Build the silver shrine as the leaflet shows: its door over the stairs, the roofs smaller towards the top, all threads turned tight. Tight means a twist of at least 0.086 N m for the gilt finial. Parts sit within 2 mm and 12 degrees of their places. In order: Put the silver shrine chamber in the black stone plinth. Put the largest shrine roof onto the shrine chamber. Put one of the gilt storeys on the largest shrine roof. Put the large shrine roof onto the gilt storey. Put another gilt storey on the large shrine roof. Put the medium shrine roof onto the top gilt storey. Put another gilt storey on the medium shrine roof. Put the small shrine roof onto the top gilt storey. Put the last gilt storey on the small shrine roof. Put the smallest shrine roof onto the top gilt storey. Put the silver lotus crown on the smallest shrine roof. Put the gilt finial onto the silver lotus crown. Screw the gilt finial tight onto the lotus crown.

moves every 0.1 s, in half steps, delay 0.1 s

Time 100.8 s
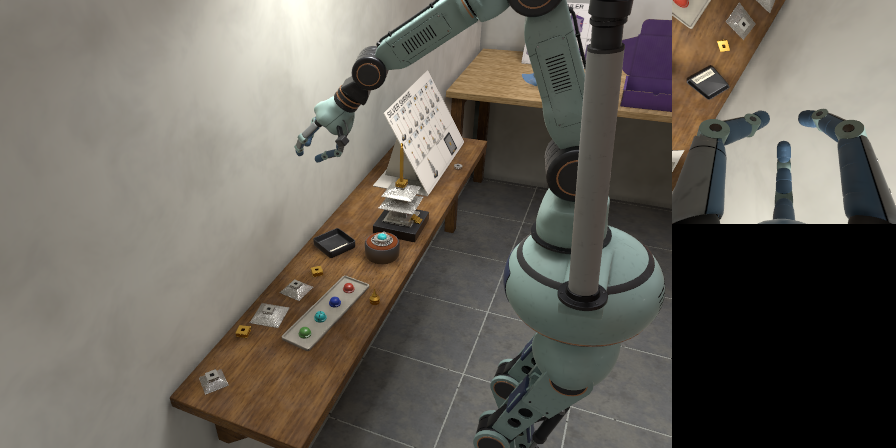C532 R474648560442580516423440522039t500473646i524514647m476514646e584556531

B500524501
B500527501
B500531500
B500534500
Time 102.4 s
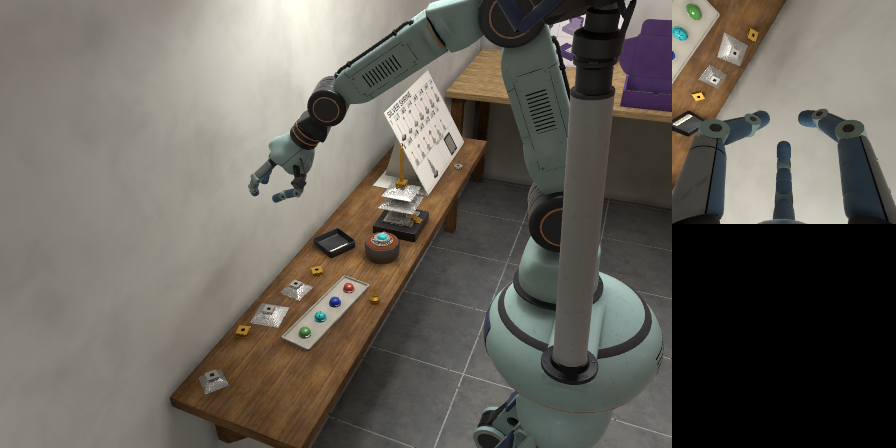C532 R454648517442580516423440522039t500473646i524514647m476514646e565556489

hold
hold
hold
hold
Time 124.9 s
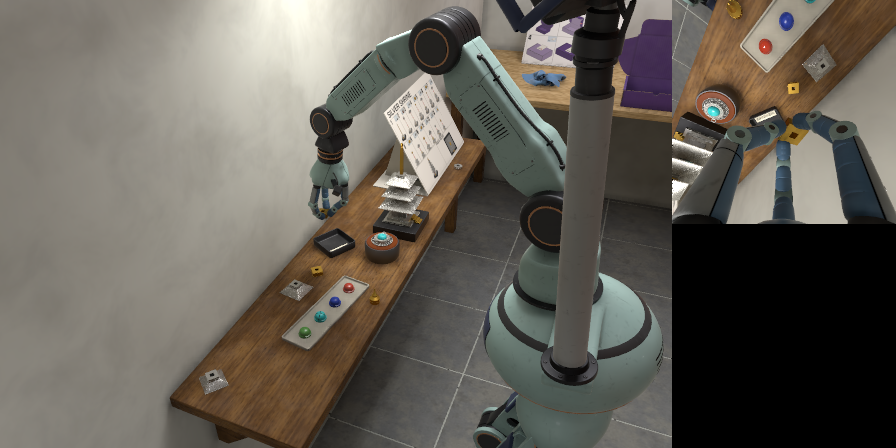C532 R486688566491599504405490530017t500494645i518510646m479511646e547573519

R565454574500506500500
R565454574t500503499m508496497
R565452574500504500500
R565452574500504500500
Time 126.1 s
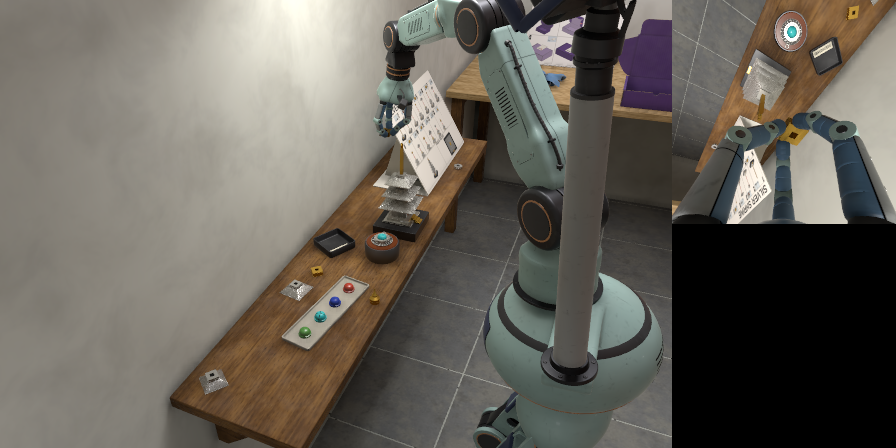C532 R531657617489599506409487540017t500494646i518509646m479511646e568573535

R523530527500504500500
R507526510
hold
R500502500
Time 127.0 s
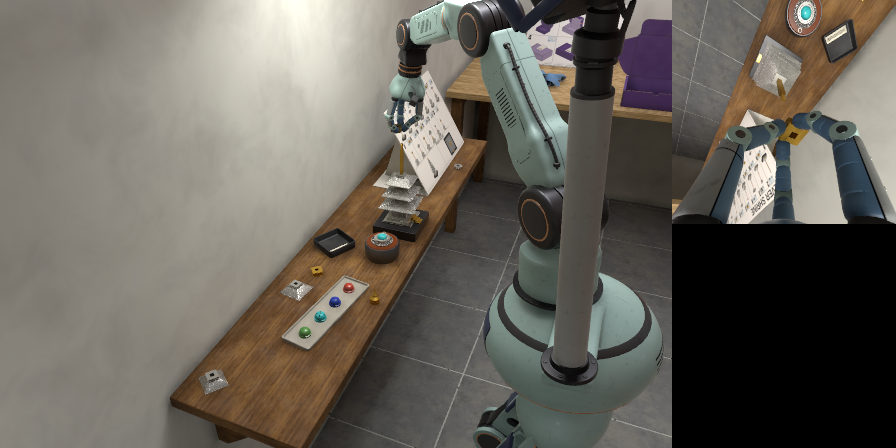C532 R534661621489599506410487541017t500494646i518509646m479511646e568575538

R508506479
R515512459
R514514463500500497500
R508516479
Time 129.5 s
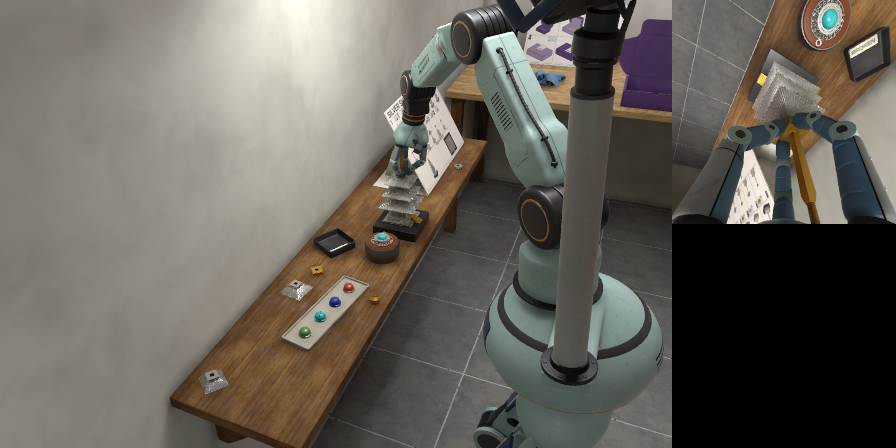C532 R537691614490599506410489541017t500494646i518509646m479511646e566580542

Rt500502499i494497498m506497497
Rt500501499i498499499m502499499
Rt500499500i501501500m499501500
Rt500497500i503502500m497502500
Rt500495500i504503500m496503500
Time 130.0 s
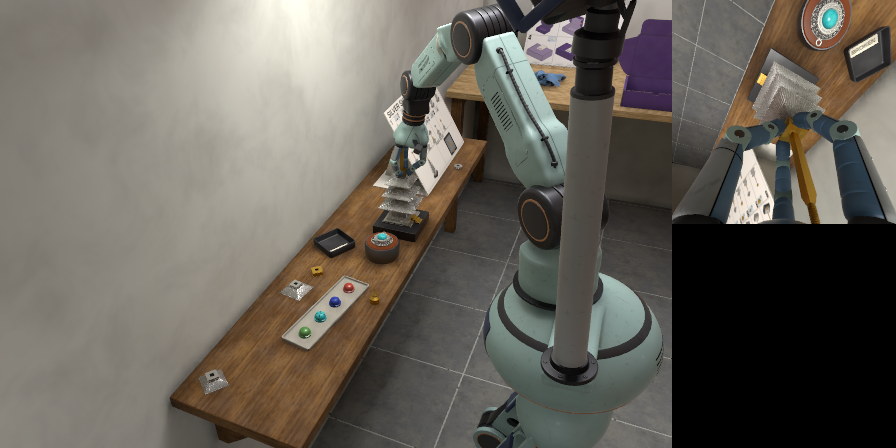C532 R537691614490599506410489541022t500492646i520511646m477512646e566580542

Rt500479500i512507500m488508500
Ri508506500m492506500
Rt500485500i503502500m497502500
Ri498499500m504498500
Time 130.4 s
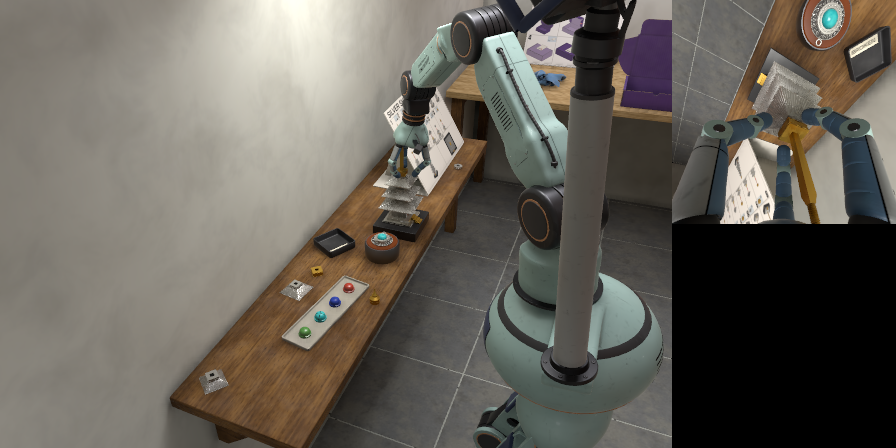C532 R537691614490599506410489541047t500472646i528516646m470517646e566580542

Ri497499500
hold
hold
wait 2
R500472500i498499500m501500500
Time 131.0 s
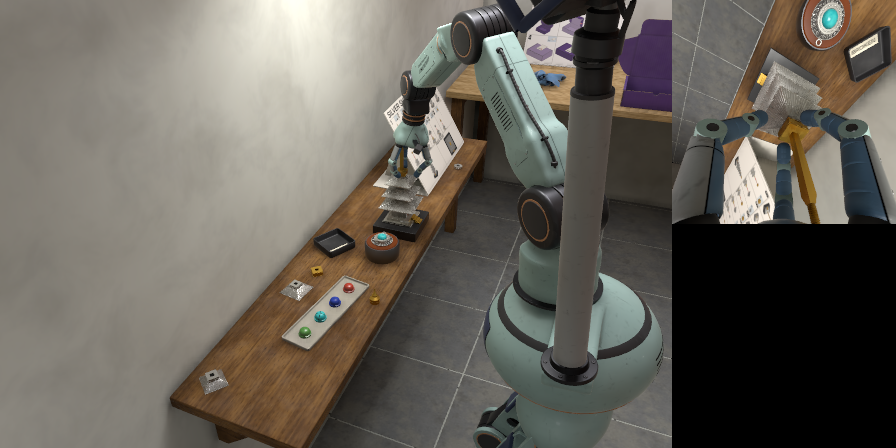C532 R537691614490599506410489541044t500471646i526515646m474515646e566580542

R500442500t500504499i494496498m505497498
R500416500t500500501i499499500m501500500
R497404498t500503499i496497499m504498499
R487402488t500500501i500500501m500500501
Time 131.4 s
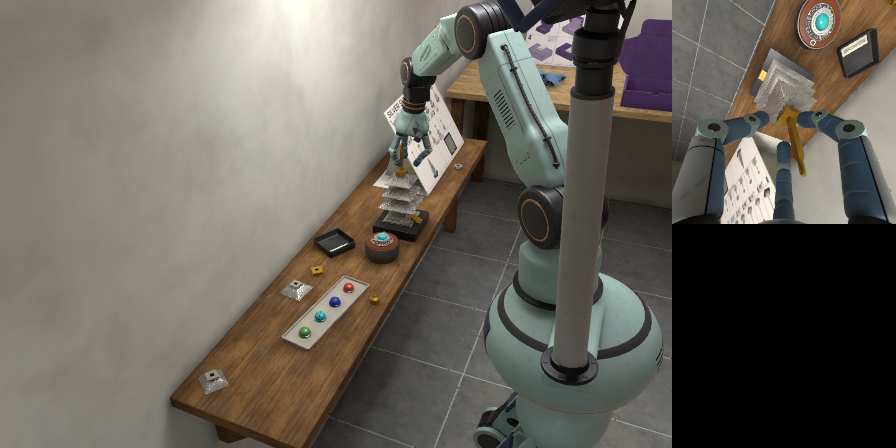C532 R536674614490599506410488541038t500472646i522513646m476514645e568574536

R472418477498502499500t500504499i495497499m504498499
R447466461498504499500t500501500i500500501m500500501
R424512447497504498500t500499501i503502501m499501501
R413536439497504498500t500498501
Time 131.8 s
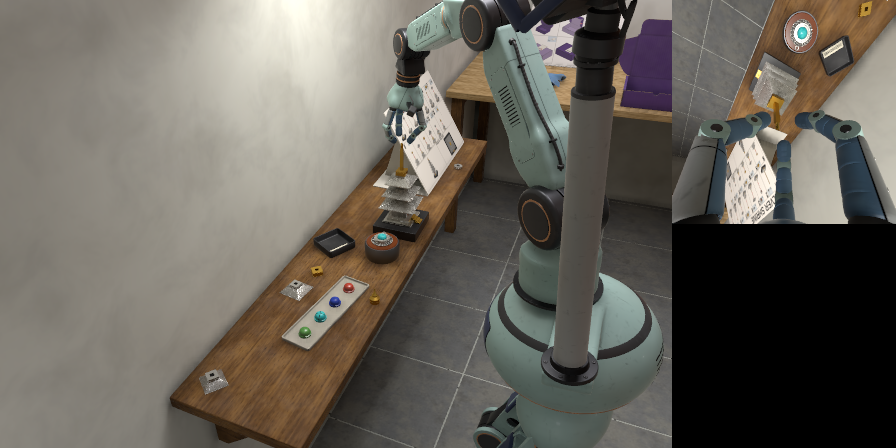C532 R525666606491599505410490543035t500474646i521512646m477513646e565570530

R417540437497506498500
R421542435498506499500
R424546435498506499500
R426548436498504499500
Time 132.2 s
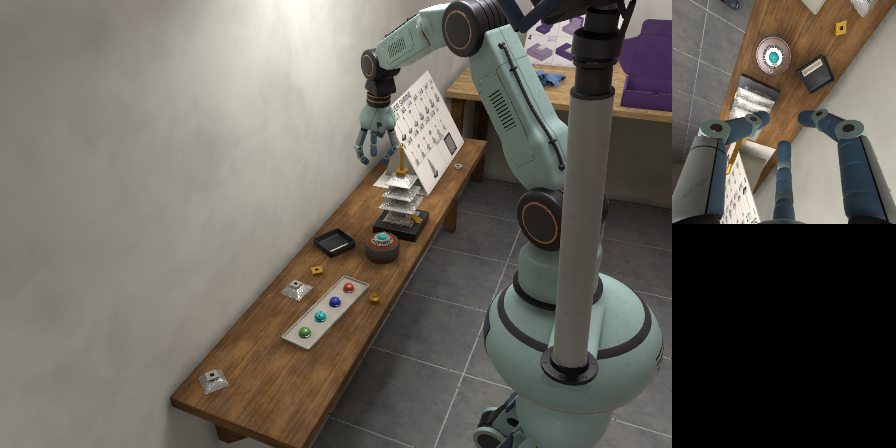C532 R508675592494600504412492548039t500473647i524514647m477514646e556572526

R428550435497504498500
R431554432497506498500
R431556432
R432554433498504499500
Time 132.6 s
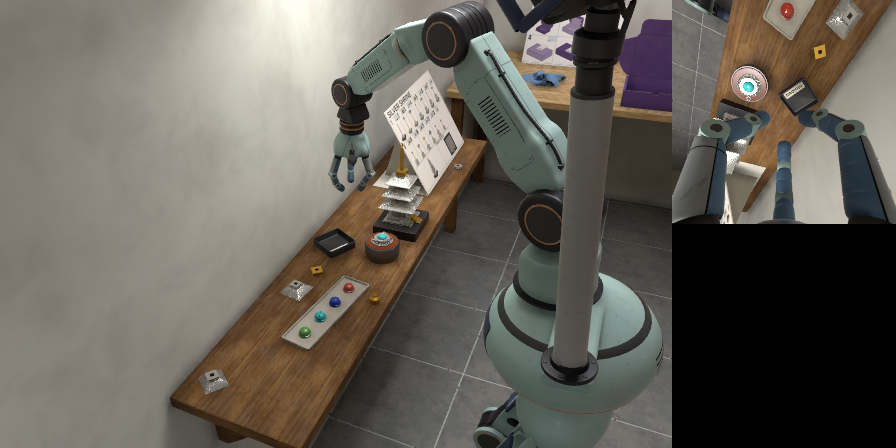C532 R492687577496600503414495551039t500473647i524514647m477514646e546576524

R435556433498506499500
R435558433498506499500
R433556432498504499500
R432556431498504499500
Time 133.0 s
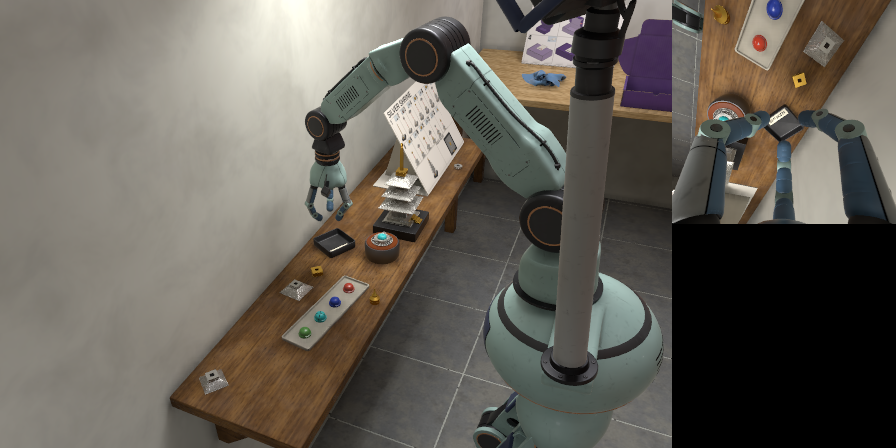C532 R478699562498600502416497554039t500473647i524514647m477514646e535583520

R433558432498506499500
R437560437498506499500
R442562440497504500500
R461562459497504500500
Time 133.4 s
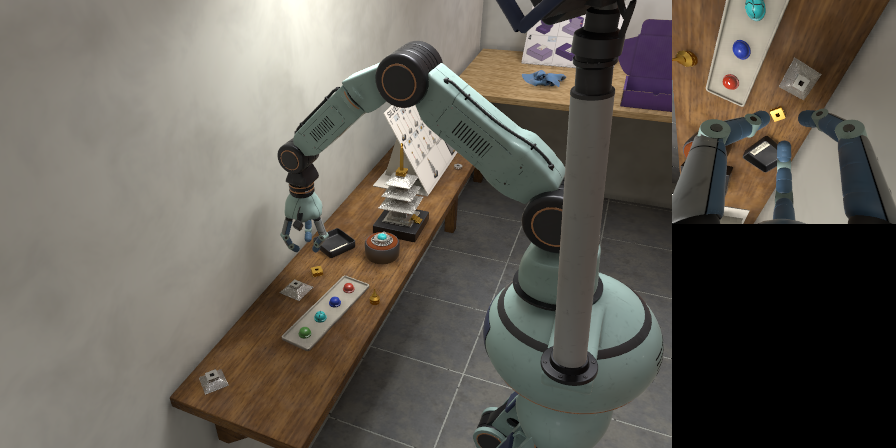C532 R466711549500600501418499557039t500473647i524514647m477514646e524594516

R480558480
R493536492
R498512499500500500500
hold
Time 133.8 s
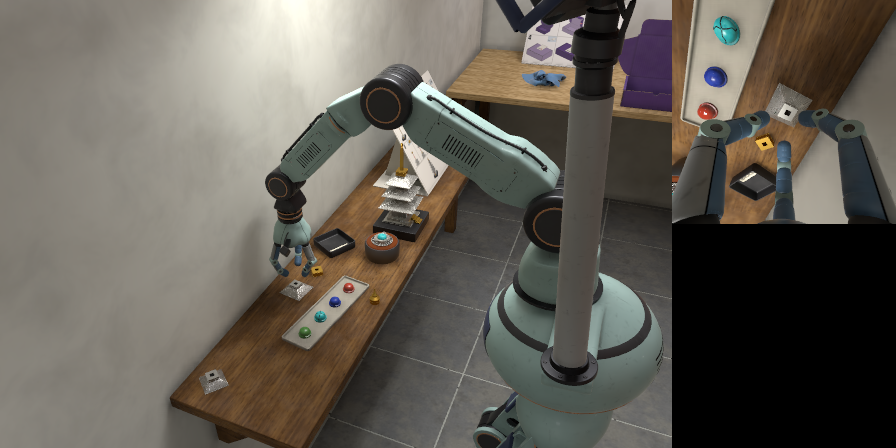C532 R461721545500600500419500558039t500473647i524514647m477514646e520600516

R500500500
hold
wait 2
R503522500500496500500
R507544498500494500500
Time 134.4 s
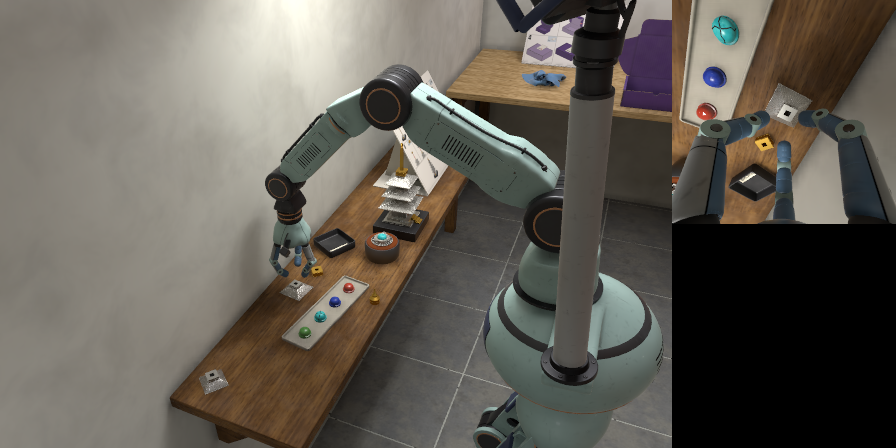C532 R461721545500600500419500558039t500473647i524514647m477514646e519601517

R504544498500496500500
R501534498
R500528500500498500500
R500524500
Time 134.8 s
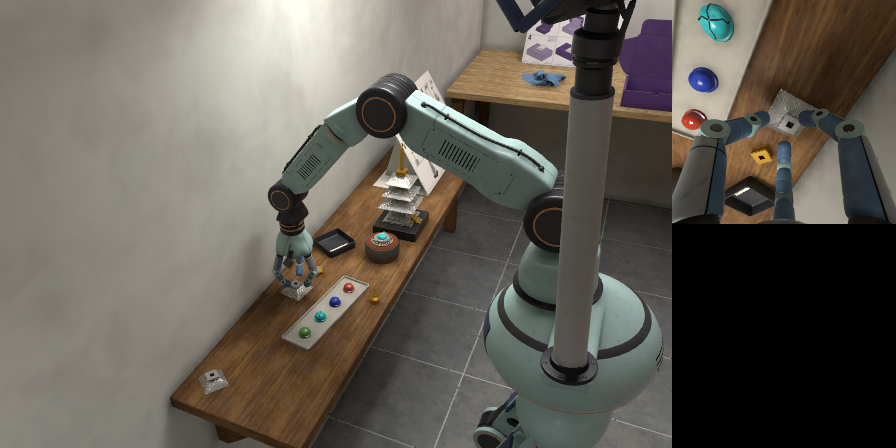C532 R462730544500600500417500556039t500473647i524514647m477514646e517606518

R500514500
hold
hold
Rt500506500i495497500m505497500
Rt500512500i489494500m510494500
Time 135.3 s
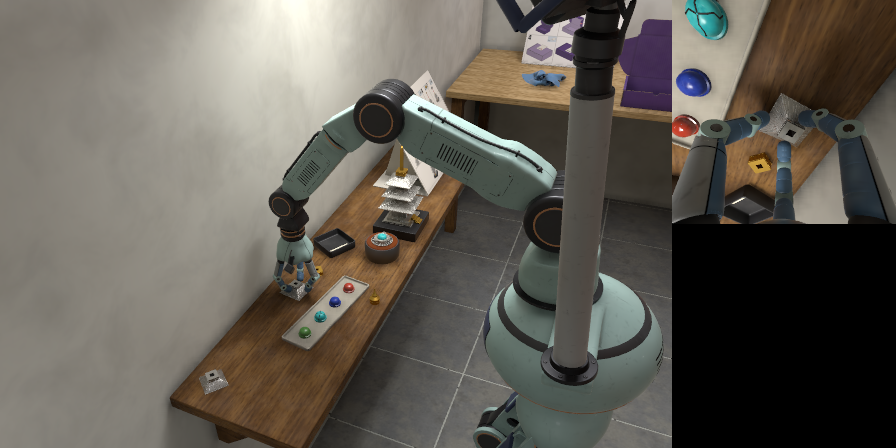C532 R462733545500600500417500555039t500473647i524514647m477514646e517607518

Rt500512500i489494500m510494500
Rt500508500i489494500m510494500
Rt500500498i495498497m504498497
Rt500501497i491496494m509496494
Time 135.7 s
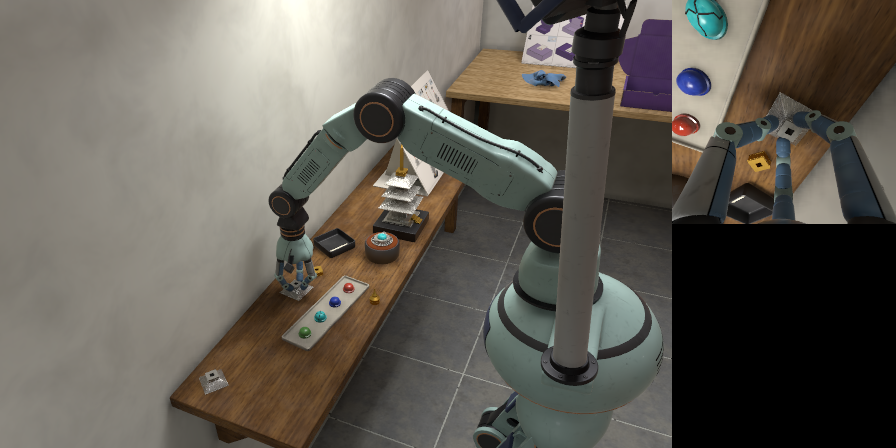C532 R462732545500600500417499555022t500486647i519509649m481509649e517607518

Rt500503497i490496493m510496493
Rt500505498i489495495m512496495
hold
hold
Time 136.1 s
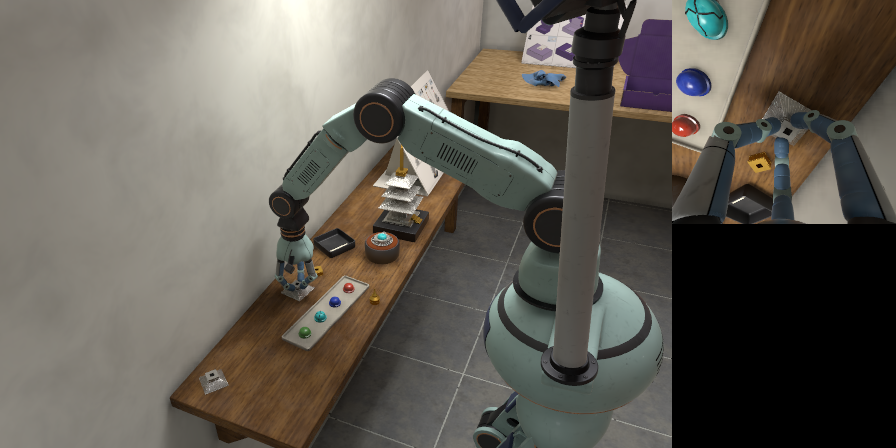C532 R462732545500600500417500555018t500487644i518507646m482507646e517607518

R500500500
R500486500
R500470500i489497495
R501456498
R501456498
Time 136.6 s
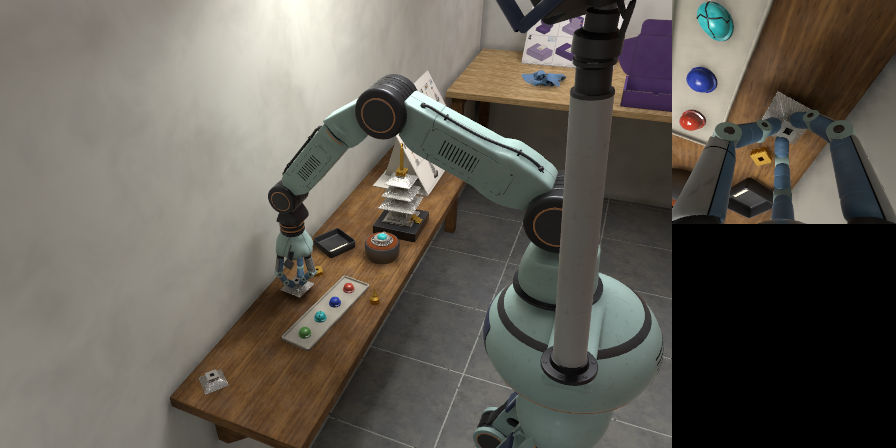C532 R462725544500600500417500555018t500487644i517507646m482507646e518603517

R500472500
hold
hold
Ri488498495
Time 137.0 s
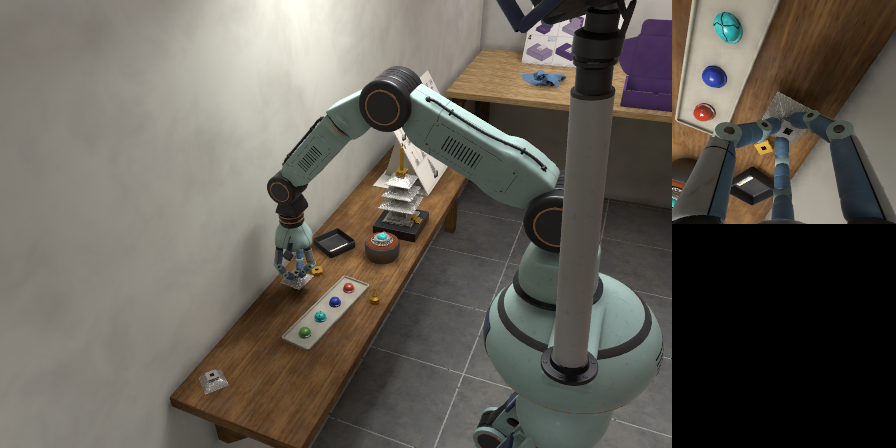C532 R462723544500600500417500555018t500487644i517507646m482507646e519601516

R502496504
R518482523
R535466543500498500500
R548452560
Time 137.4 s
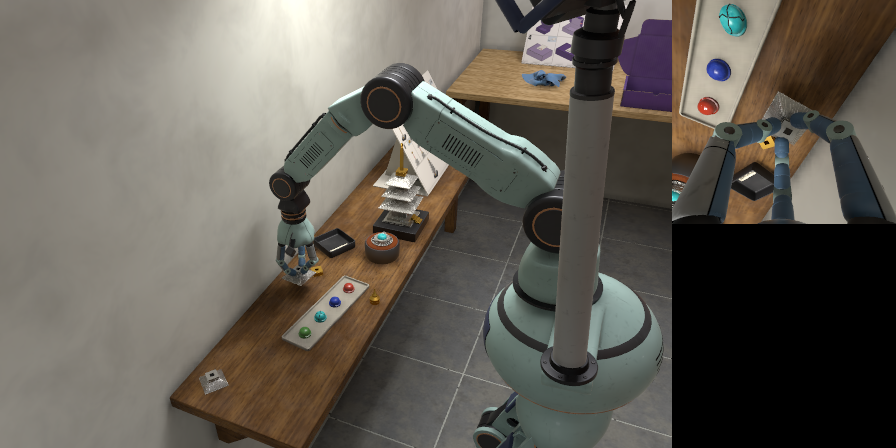C532 R466719549500600500416500555018t500488644i517507646m482507646e522597518

R554446569499496502500
R557444571
R557442571500496500500
R557442571501496498500
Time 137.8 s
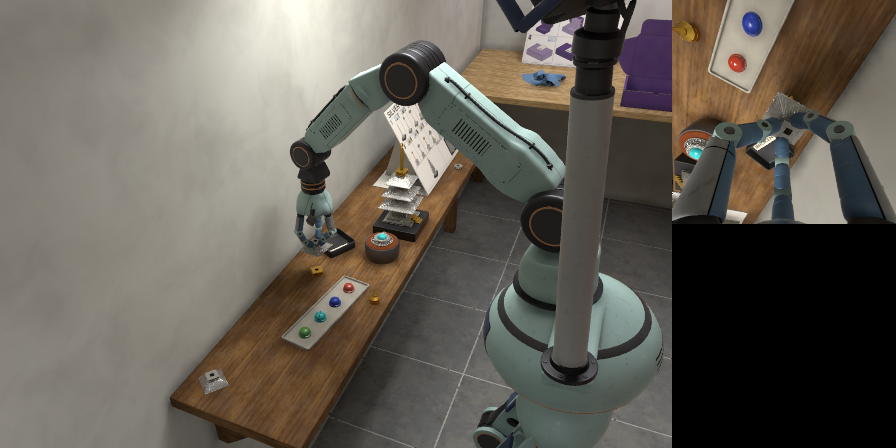C532 R478707564499600500415499553018t500488644i517507646m482507646e533589524

R554444572501496498500
R555444570500496500500
R555444570500496500500
R556442573500496500500m512497495
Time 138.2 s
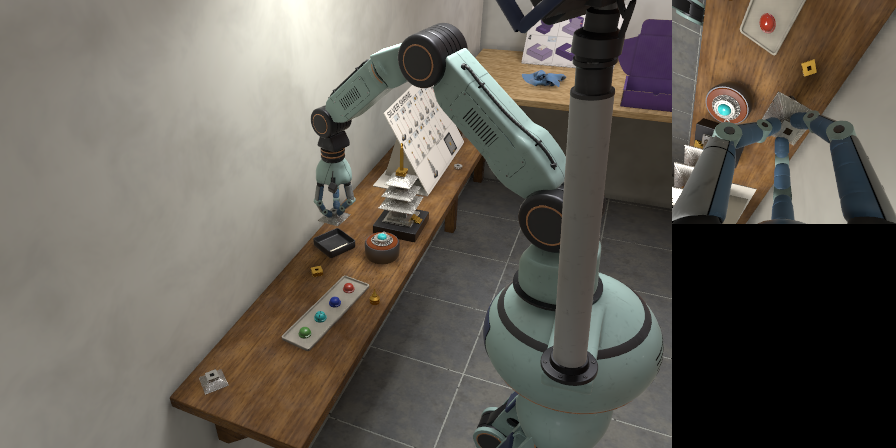C532 R492693582498600500413499550018t500488644i517507646m482507646e542583529

R554446569500496500500
R555444570502496501500
R555444570503496500500t500502500
R555444570501496498500
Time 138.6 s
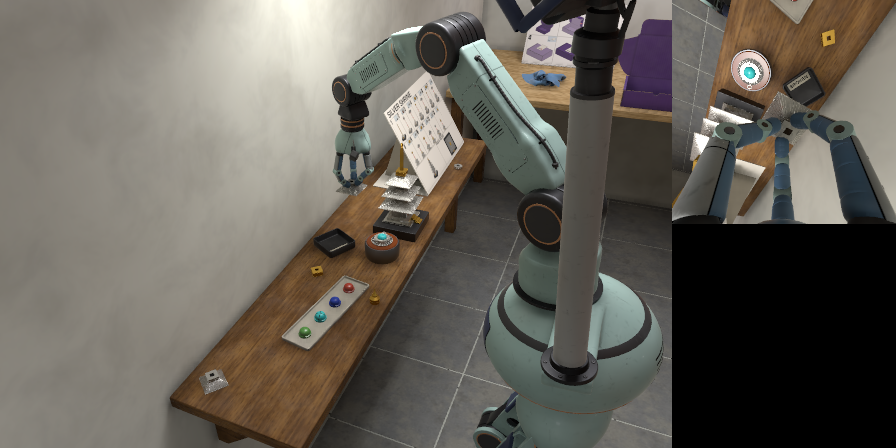C532 R502682596498600500412498547018t500488644i517507646m482507646e550580533

R554444572500496500500i488498495
R554446572500496500500t500502499
R557444571500496500500
R555444570500496500500
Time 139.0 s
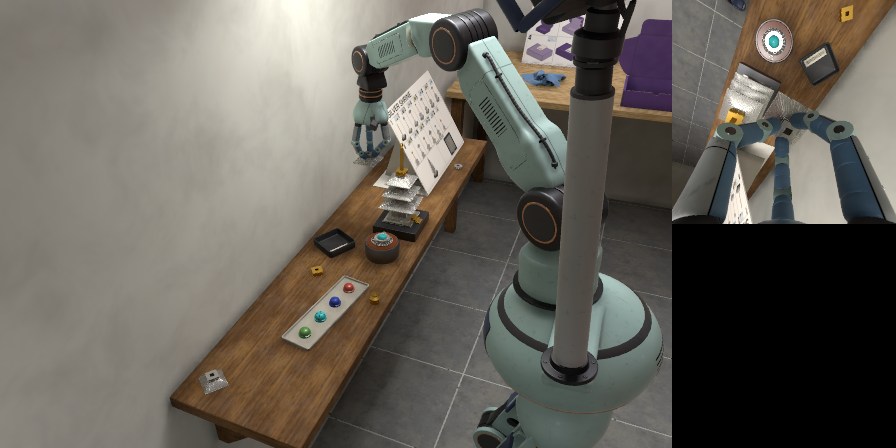C532 R515670612497600500410498544018t500488645i517507646m482507646e557581539

R553446566502496501500
R545456557
R534466545501498498500
R518482523
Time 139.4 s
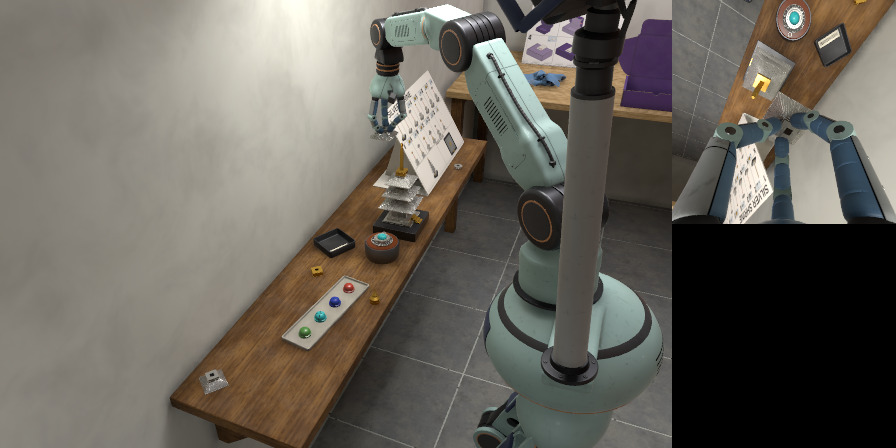C532 R525659625497600500409497542018t500488644i517507646m482507646e561585545

hold
hold
hold
hold
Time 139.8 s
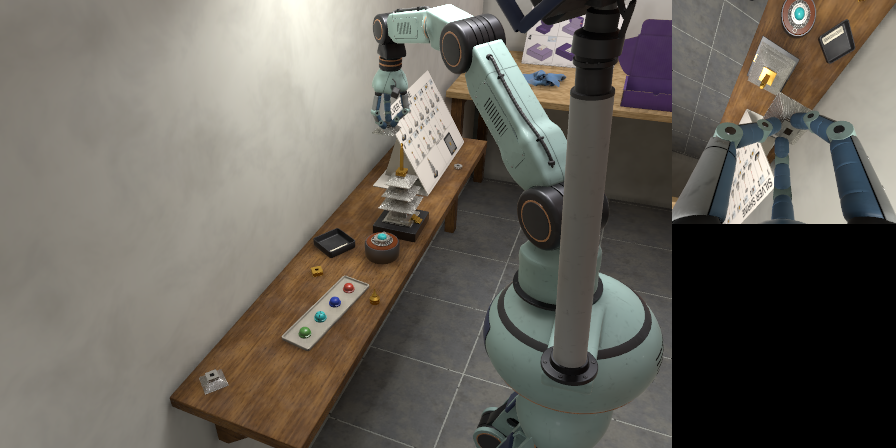C532 R525659625497600500409497542018t500488644i517507646m482507646e561585545

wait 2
R516500485i489498496m512498495
R532504466500498500500
R539504459
R534508463500498500500
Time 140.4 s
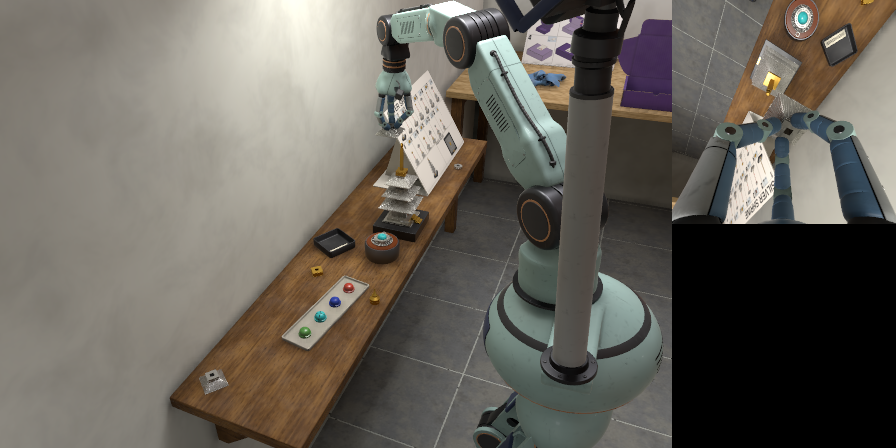C532 R530660620497600501409497541018t500488644i517508646m482508646e565578540

R523512475m512497495
R512514487
R506514495498500499500
R503514500
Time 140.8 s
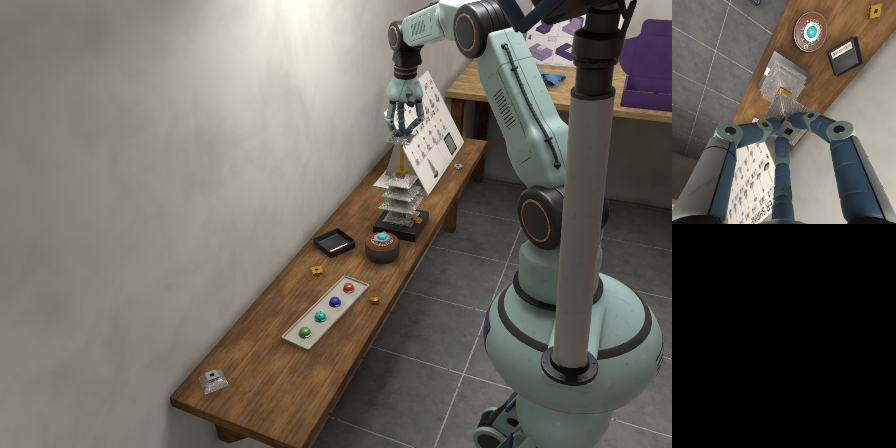C532 R534662616497600500409497541018t500488644i517508647m482508646e566575537

R500514500i488498495
R500514500
R500508500
hold
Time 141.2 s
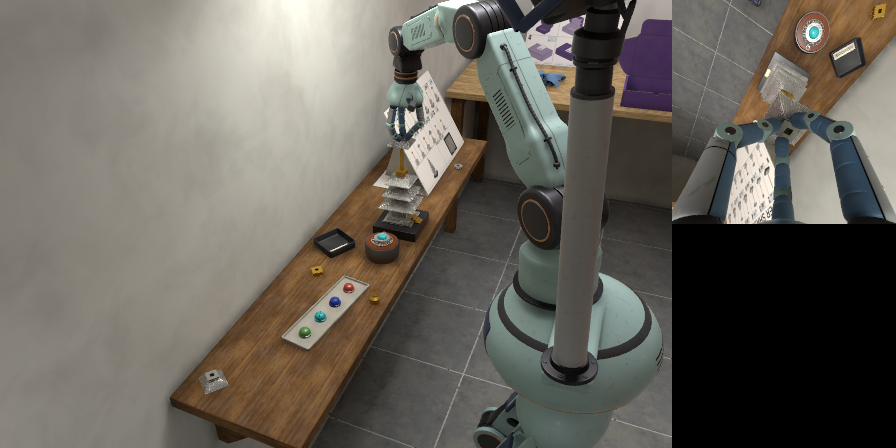C532 R534665615498600500409498541018t500488644i517508646m482508646e566576538

hold
R500510500
R500520500
R500522500
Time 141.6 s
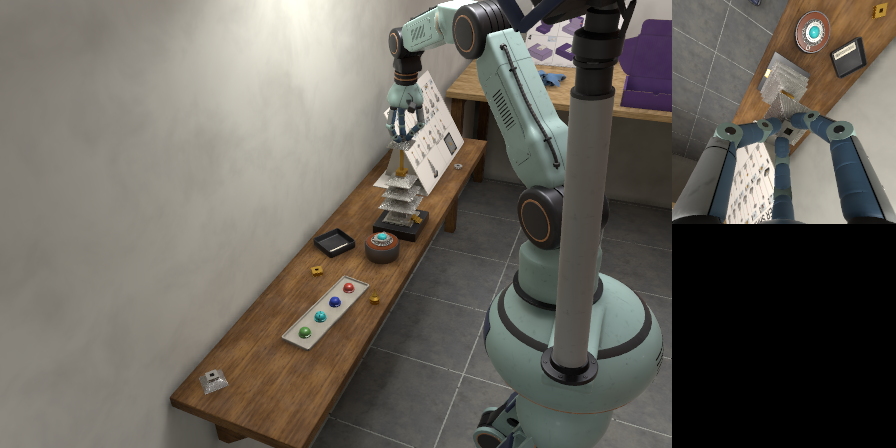C532 R534668616498600500409498541018t500488644i517508646m482508646e566576539

R500524500
R500532500
R498542499
R497550500
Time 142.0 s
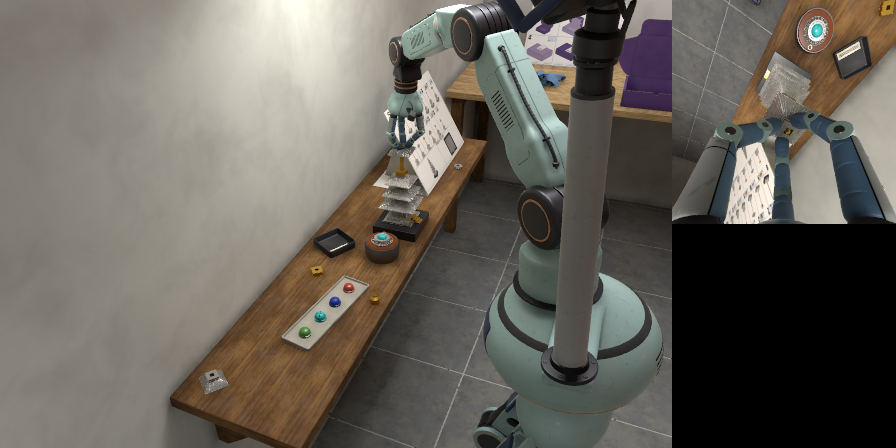C532 R534675615498600500409498541018t500488644i517508646m482508646e565578540

R499552502
R499544502m513498495
R500532500
R500518500
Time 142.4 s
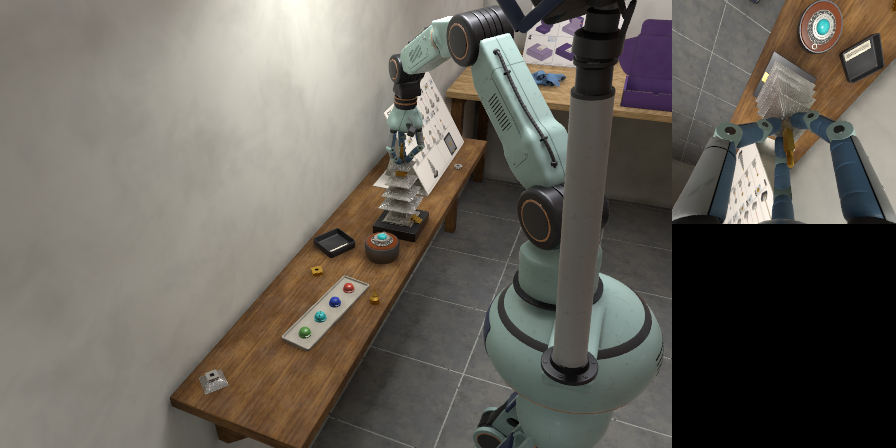C532 R534684615498600500409498541018t500487645i517507646m482507646e564581543

hold
Ri488499495m512498495
hold
Rt500501499i491499496m509498496
Rt500501500i497500499m503499499
Rt500499500i501501500m499501500
Rt500497500i503502500m497502500
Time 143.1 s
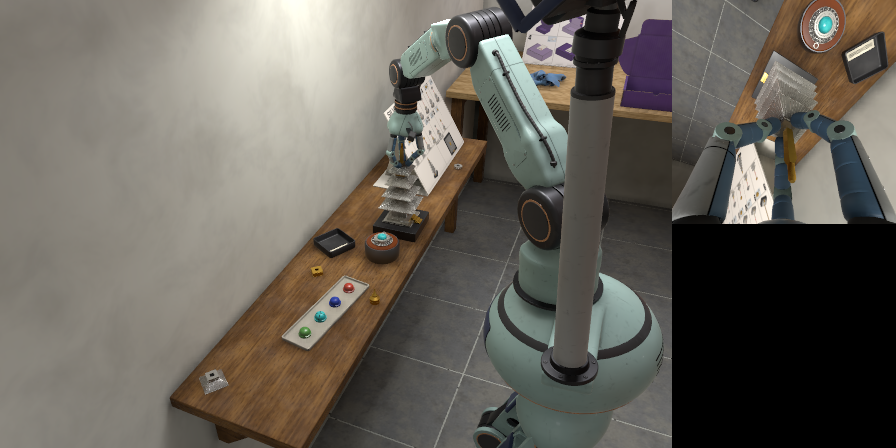C532 R534685615497600500409498541020t500487645i518508646m481507646e564581543

Rt500495500i504503500m496503500
Rt500488501i507506500m493506500
Ri504505500m496505500
Rt500492501m498503500
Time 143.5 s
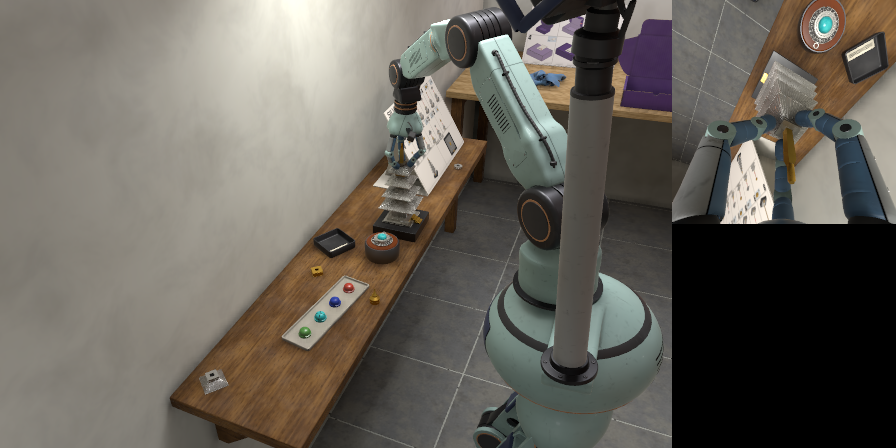C532 R534685615498600500409498541037t500475646i524513646m475513646e564582543

hold
Rt500498501
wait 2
R500472500t500498500i501501500m499502500
R498442499
